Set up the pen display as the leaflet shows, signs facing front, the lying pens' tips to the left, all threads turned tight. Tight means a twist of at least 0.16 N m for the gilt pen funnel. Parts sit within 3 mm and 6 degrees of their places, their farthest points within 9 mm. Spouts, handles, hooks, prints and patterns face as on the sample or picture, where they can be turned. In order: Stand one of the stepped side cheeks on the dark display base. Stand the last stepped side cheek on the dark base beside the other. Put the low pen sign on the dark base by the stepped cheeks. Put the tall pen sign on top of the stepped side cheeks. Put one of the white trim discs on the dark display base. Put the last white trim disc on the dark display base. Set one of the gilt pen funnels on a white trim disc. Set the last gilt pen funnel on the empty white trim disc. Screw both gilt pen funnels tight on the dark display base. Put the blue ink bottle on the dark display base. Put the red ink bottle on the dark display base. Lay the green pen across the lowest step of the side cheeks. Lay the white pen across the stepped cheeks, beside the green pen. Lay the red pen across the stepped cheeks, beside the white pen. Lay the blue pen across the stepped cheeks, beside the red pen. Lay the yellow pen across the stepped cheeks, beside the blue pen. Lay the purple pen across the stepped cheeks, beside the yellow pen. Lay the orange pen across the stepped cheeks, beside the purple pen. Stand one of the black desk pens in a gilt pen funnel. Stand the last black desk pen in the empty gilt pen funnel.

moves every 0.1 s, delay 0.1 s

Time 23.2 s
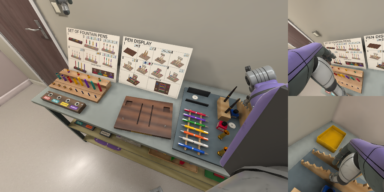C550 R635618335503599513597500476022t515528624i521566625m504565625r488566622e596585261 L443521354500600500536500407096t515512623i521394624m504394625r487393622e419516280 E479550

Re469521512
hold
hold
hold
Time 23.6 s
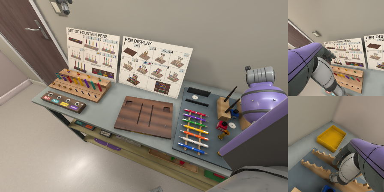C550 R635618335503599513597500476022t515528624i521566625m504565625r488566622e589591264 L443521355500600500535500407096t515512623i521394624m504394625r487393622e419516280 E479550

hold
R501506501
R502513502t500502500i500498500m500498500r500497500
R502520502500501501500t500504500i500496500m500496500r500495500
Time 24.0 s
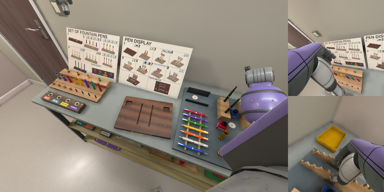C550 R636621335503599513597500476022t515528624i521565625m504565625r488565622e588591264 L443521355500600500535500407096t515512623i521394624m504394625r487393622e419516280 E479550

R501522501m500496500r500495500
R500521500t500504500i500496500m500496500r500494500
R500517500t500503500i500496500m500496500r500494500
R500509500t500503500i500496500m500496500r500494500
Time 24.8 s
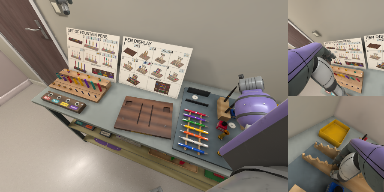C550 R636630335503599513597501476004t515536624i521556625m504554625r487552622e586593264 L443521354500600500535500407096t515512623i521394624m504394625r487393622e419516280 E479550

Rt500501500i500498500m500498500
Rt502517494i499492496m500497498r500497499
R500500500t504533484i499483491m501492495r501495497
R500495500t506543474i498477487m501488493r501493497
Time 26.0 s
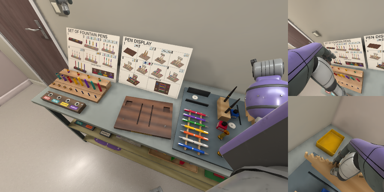C550 R635603335502599514598500481000t517540623i521556626m501551624r487548621e594586266 L443521354500600500536500407096t515512623i521394624m504394625r487393622e419516280 E479550

R475451499500456502500e516491484
R468467499499449501500
R464477500499446501500t503538477m504488494
R460485501499445501500
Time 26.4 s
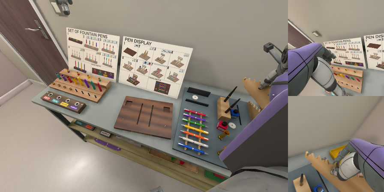C550 R624585335493599512590502543000t517540623i520556626m501551624r488548621e598584259 L444520354500600500535500407096t515512623i521394624m504394625r487393622e419516280 E479550

R456492501499444502500
R451498501498444501500e511491487
R447502501498446501500e514487490
R441507500497447501500
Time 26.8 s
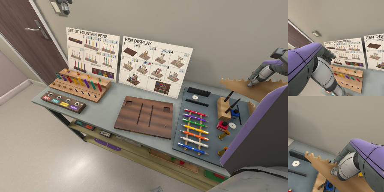C550 R604582335487599500531504595000t517540623i520556626m501551625r488547621e602581255 L443520354500600500535500407096t515512623i521394624m504394625r487393622e419516280 E479550

R436512500497447501500t502538477i499471484m504488492r501497499
R435516501498451501500
R435519501498456501500
R436522500498461500500
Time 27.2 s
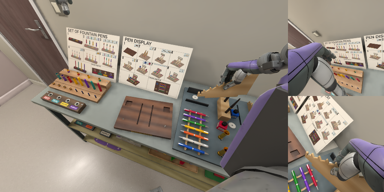C550 R578587334492599488460508591000t516540623i520556626m501551624r488547621e603579260 L443521354500600500536500407096t515512623i521394624m504394625r487393622e419516280 E479550

R435524500498464499500e494498526
R436526500498467499500e489500529
R435528500498469499500t501538477i499471484e484503531
R437529499499473499500e478507531
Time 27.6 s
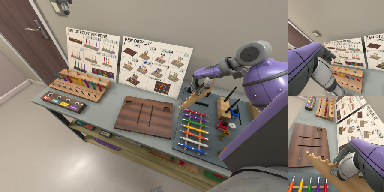C550 R552597334502598483420512559000t516540623i520556626m501551624r488547621e599578272 L443520354500600500536500407096t515512623i521394624m504394625r487393622e419516280 E479550

R439531499499476499500e471512530
R438532499499477499500e463515529
R440531500500479499500e458516526
R441532499500480499500
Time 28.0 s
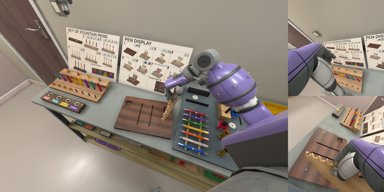C550 R527610334511598483405516527000t516540623i520556626m501551624r488548621e585583284 L443520354500600500535500407096t515512623i521394624m504394625r487393622e419516280 E479550

R447529498500483499500
R462521499501489499500t500538477m504487492
R475514499501493499500
R489507500
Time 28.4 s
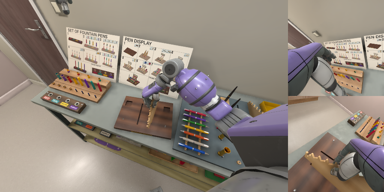C550 R508621333517598486402518506000t516540623i520556626m502551624r488548621e572587290 L444520354500600500536500407096t515512623i521394624m504394625r487393622e419516279 E479550

R497502500
hold
hold
R503502500498495503500
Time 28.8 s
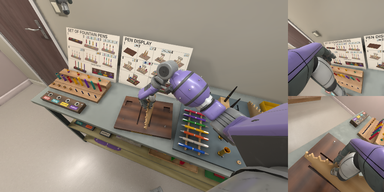C550 R506622333517598487402518505000t516540623i520556626m502551624r488548621e571587290 L444520354500600500535500407096t515512623i521394624m504394625r487393622e419516280 E479550

R505505499496491505500
R504508499497493504500t499538478i498470483
R502509499
R499507499499500501500
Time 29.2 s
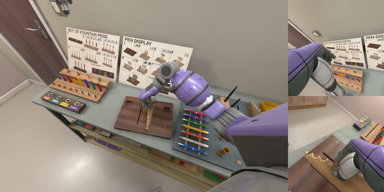C550 R507625333513598485401513495000t516539623i521555625m502551624r488548621e571587290 L444520354500600500535500407096t515512623i521394624m504394625r487393622e419516279 E479550

R498504499
R498502499500501500500
R499501499500501500500
R499502499498501500500
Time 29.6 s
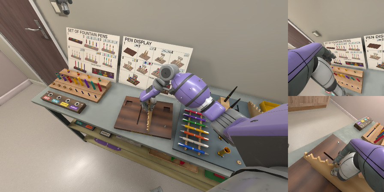C550 R507626332513598484401512496000t515539624i521555625m502551624r488548622e571588289 L443520354500600500535500407096t515512623i521394624m504394625r487393622e419516280 E479550

R499502501497500501500
R499502502496499501500
R500502503496499501500
R499502502497499500500
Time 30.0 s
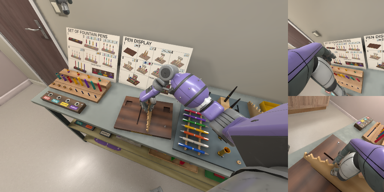C550 R506627333511597478401511495000t515539624i521555625m502551624r488548621e569588291 L443520354500600500535500407096t515512623i521394624m504394625r487393622e419516280 E479550

R499502501499499500500
hold
R500502500500499500500
hold
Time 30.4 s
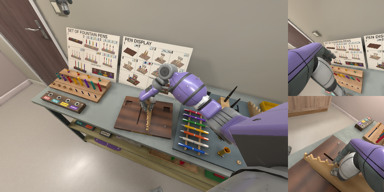C550 R506627333512597478401510494000t515539624i521555625m502551624r488548621e569587292 L443520354500600500535500407096t515512623i521394624m504394625r487393622e419516280 E479550

R501502500
Rt498539477r500498499
R501498501
R501494501501501500500
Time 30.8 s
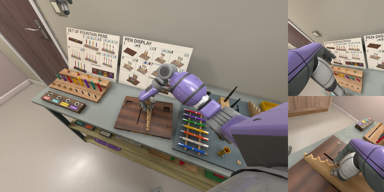C550 R506627333512597478401511494000t515539623i521555625m502551624r488548621e569587292 L443520354500600500535500407096t515512623i521394624m504394625r487393622e419516280 E479550

R502490500504503501500
R504490498506504501500
R503493498t499538477m503485491r501495498
hold
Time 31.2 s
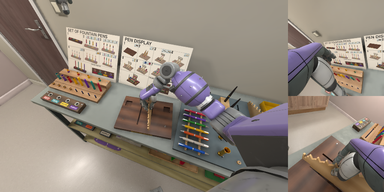C550 R507623333510598483401510498000t514539623i521554625m502552625r487550622e572587290 L444520354500600500535500407096t515512623i521394624m504394625r487393622e419516280 E479550

Rm502486492
Ri498472484m500489494
R500500500501501499500t500539477i498473484m499490495
R499502499504505496500
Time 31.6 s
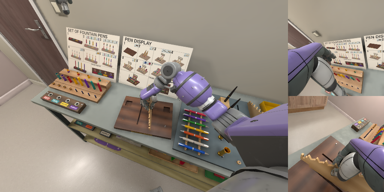C550 R507623333510598483401510498000t514539623i521554625m504552625r487550623e572587290 L444520354500600500535500407096t515512623i521394624m504394625r487393622e419516279 E479550

R499504499507509494500m501487492
R499506499505508495500
R499507499502504498500m500489494
R498506499501502500500i498474485m496494497
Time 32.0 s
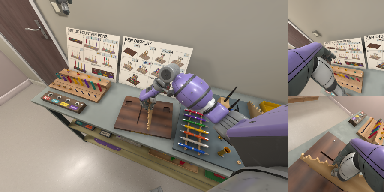C550 R507625333516598488402517509000t514538624i521553625m508552625r487551623e573588288 L443520354500600500535500407096t515512623i521394624m504394625r487393622e419516280 E479550

R498504499500502500500m497493496
R498502499498501500500m499489494
R499502499497500501500t502539478m500487493r502492496
R500502501497499501500
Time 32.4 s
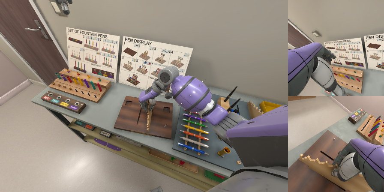C550 R506627332515598486402516510000t513538623i521553625m503553625r486552623e572589287 L444520354500600500535500407096t515512623i521394624m504394625r487393622e419516280 E479550

R500503502496499501500m502486492
R499503503497499501500m504485491r502492496
R499503502498498500500
Rt503540477m502487493
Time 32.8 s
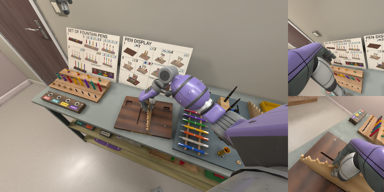C550 R506627333514598483402515508000t513538624i521553625m504552625r487550622e571588289 L443520354500600500535500407096t515512623i521394624m504394625r487393622e419516280 E479550

Rm501489494
hold
hold
R500498500m499491495
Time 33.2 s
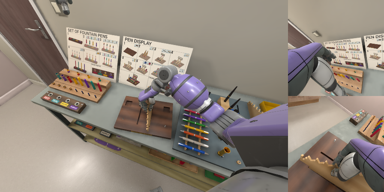C550 R506627333514597483402516507000t514538624i521553625m506552625r487550622e570588289 L443520354500600500535500407096t515512623i521394624m504394625r487393622e419516280 E479550

R501494500
R502490499504502501500
R504489498507503502500m500489494
R504494497505502501500
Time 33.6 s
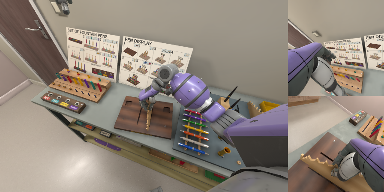C550 R507624333513598487402515510000t514538624i521553625m505552625r487551622e573588287 L444520354500600500535500407096t515512623i521394624m504394625r487393622e419516279 E479550

hold
hold
R499500501
hold
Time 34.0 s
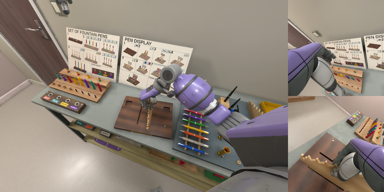C550 R507623333513598488402514511000t514538624i521553625m506552625r487551622e574588287 L444520354500600500535500407096t515512623i521394624m504394625r487393622e419516279 E479550

R500503500500501498500
R500507499501502496500
R499507500t504539477r502492496
R498506499
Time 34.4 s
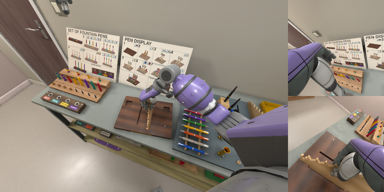C550 R507625333516598489402517513000t514538624i521553625m506552625r487550622e573589287 L443520354500600500535500407096t515512623i521394624m504394625r487393622e419516280 E479550

R498504499500501499500
R498503498
R498501500498501500500
R499502501497500501500
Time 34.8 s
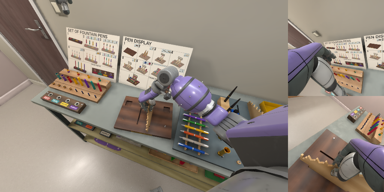C550 R506627332517598488403518514000t514538624i521553625m506552625r487551622e572589287 L443520354500600500535500407096t515512623i521394624m504394625r487393622e419516280 E479550

R500502502497500501500
R500502502497499501500
R499502502497499501500
R499502501498499501500
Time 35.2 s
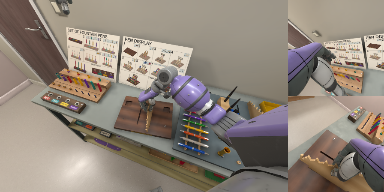C550 R506628333516597483402518512000t514538624i521553625m506552625r487551622e571589288 L443520354500600500535500407096t515512623i521394624m504394625r487393622e419516280 E479550

R499501501499499500500
hold
R500501500
hold
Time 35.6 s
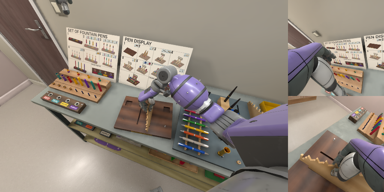C550 R506628333516597482402518511000t514538624i521553625m506552625r487550622e570589289 L443520354500600500535500407096t515512623i521394624m504394625r487393622e419516280 E479550

R500501500500500501500t504539477r502491495
R502500499502500504500
R505500499503500508500
R507500499504500510500
R508500499504500511500
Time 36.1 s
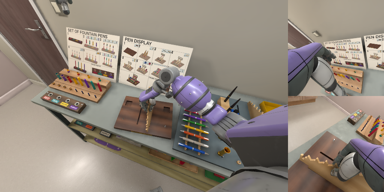C550 R507628333508598485401510511000t515538624i521553625m506552625r487550622e574589285 L443520354500600500535500407096t515512623i521394624m504394625r487393622e419516280 E479550

R508501499504500512500
R508502499503500511500
R506505499502500509500
R504507499501500506500e502505488
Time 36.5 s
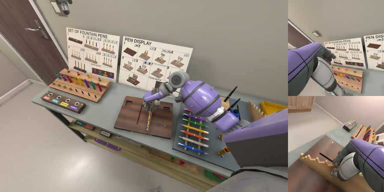C550 R509627332493599490401494511000t515538624i521553625m506552625r487550622e580590279 L443520354500600500535500407096t515512623i521394624m504394625r487393622e419516280 E479550

R503510499501500503500
R502512499500500502500
Rt505539478i498474486
hold
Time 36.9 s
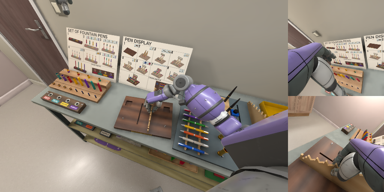C550 R510629332487599490401488511000t515538623i521553625m506552625r487550622e580592277 L443521354500600500535500407096t515512623i521394624m504394625r487393622e419516280 E479550

hold
R500503500
R500501500t503530486i499480490m499491496r501493496
R500501500t501511496i500493497m499497498r500498499
Rt500499500i500501500m500501500r500501500
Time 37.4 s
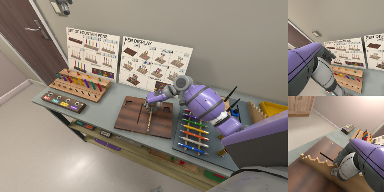C550 R510629332487599490401488511000t515538624i520553625m505552625r487551622e580592277 L443521354500600500536500407096t515512623i521394624m504394625r487393622e419516280 E479550

Rt500499500i500501500
Rt500499500i500502500m501502500r500502500
Rt500498500i500502500m501502500r500502500
Rt500495500i500505500m501507500r501507500
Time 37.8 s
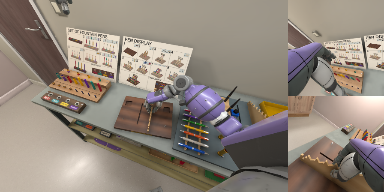C550 R510629332487599490401489511005t515536624i521556625m506555625r487553622e580592276 L443520354500600500535500407096t515512623i521394624m504394625r487393622e419516280 E479550

Rt500490500i500510500m500511500r501511500
Rt500493500m498510500r501508499
Rr500508499
hold
